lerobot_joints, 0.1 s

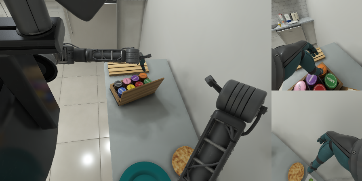R joints 64 7 -35 89 31 -98 30, 630 -19 484, 5 9 -99, 97 25 7, 96, tips 15 -12 123, 21 106 124, 4 106 125, -13 107 122. L joints -7 47 1 110 6 -84 109, 487 530 186, 41 -1 -91, -3 -100 -1, 57, tips 15 -10 125, 24 -83 125, 7 -82 125, -10 -40 65. Torso joints 501. Base. Camera 254 -237 943, 16 60 -79, 98 -15 8
{"right_j1.pos": 64.4, "right_j2.pos": 7.3, "right_j3.pos": -35.1, "right_j4.pos": 89.1, "right_j5.pos": 30.6, "right_j6.pos": -97.6, "right_j7.pos": 29.6, "right_grip.pos": 100, "right_thumb_x.pos": 14.9, "right_thumb_y.pos": -12.0, "right_thumb_z.pos": 123.1, "right_index_x.pos": 21.1, "right_index_y.pos": 105.6, "right_index_z.pos": 124.2, "right_middle_x.pos": 3.9, "right_middle_y.pos": 106.3, "right_middle_z.pos": 125.3, "right_ring_x.pos": -12.6, "right_ring_y.pos": 106.7, "right_ring_z.pos": 121.6, "left_j1.pos": -6.8, "left_j2.pos": 47.2, "left_j3.pos": 1.1, "left_j4.pos": 109.6, "left_j5.pos": 5.9, "left_j6.pos": -84.3, "left_j7.pos": 109.2, "left_grip.pos": 60, "left_thumb_x.pos": 15.0, "left_thumb_y.pos": -10.3, "left_thumb_z.pos": 124.5, "left_index_x.pos": 23.7, "left_index_y.pos": -82.9, "left_index_z.pos": 125.4, "left_middle_x.pos": 6.5, "left_middle_y.pos": -82.3, "left_middle_z.pos": 125.0, "left_ring_x.pos": -9.8, "left_ring_y.pos": -40.0, "left_ring_z.pos": 65.3, "t1.pos": 501.2, "forward.pos": 0.0, "left.pos": 0.0, "turn_left.pos": 0.0}

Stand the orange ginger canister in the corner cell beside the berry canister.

{"right_j1.pos": 64.4, "right_j2.pos": 7.2, "right_j3.pos": -35.1, "right_j4.pos": 89.1, "right_j5.pos": 30.6, "right_j6.pos": -97.6, "right_j7.pos": 29.6, "right_grip.pos": 100, "right_thumb_x.pos": 14.9, "right_thumb_y.pos": -12.0, "right_thumb_z.pos": 123.1, "right_index_x.pos": 21.1, "right_index_y.pos": 105.6, "right_index_z.pos": 124.2, "right_middle_x.pos": 3.9, "right_middle_y.pos": 106.3, "right_middle_z.pos": 125.3, "right_ring_x.pos": -12.6, "right_ring_y.pos": 106.7, "right_ring_z.pos": 121.6, "left_j1.pos": -0.5, "left_j2.pos": 46.0, "left_j3.pos": 0.7, "left_j4.pos": 114.3, "left_j5.pos": 4.2, "left_j6.pos": -100.6, "left_j7.pos": 113.2, "left_grip.pos": 60, "left_thumb_x.pos": 14.8, "left_thumb_y.pos": -10.5, "left_thumb_z.pos": 124.5, "left_index_x.pos": 23.7, "left_index_y.pos": -83.0, "left_index_z.pos": 125.4, "left_middle_x.pos": 6.5, "left_middle_y.pos": -81.7, "left_middle_z.pos": 125.1, "left_ring_x.pos": -9.8, "left_ring_y.pos": -40.0, "left_ring_z.pos": 65.5, "t1.pos": 501.2, "forward.pos": -0.1, "left.pos": 0.0, "turn_left.pos": 0.0}
